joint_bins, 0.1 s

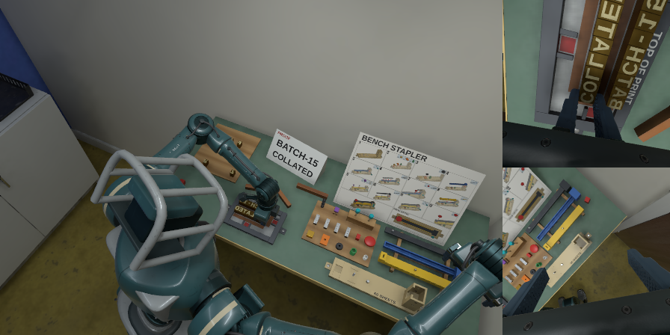R joints 125 55 -97 52 -90 102 -172, 530 -517 384, 29 -5 -96, -20 -98 -1, 110. L joints 92 20 -108 103 88 -73 -163, 403 33 32, 0 0 -100, 91 40 0, 21. Torso joints 352. Base. Camera -37 -395 1203, 38 45 -81, 76 -65 1

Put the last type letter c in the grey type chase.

128 128 128 128 128 128 128 255 128 128 128 128 128 128 127 0 128 128 128 128
